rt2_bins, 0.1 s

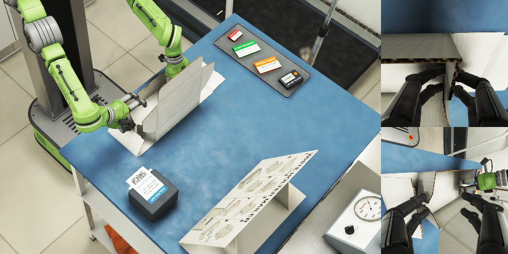R 524 -142 103, 0 74 -67, 0 67 74, 66, tips 19 -42 147, 18 41 147, -18 41 147, -18 -40 147. L 540 88 18, 31 0 -95, 3 100 1, 0, tips 19 10 141, 18 -4 141, -18 -6 140, -18 8 140. Base. Camera 1257 -805 1581, -32 43 -84, 73 68 7

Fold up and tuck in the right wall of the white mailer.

0 128 119 135 123 128 128 92 128 128 128 128 128 128 128 128 128 128 127 128 128 128 128 128 128 128 255 128 128 128 128 128 128 128 128 128 128 128 128 128 128 128
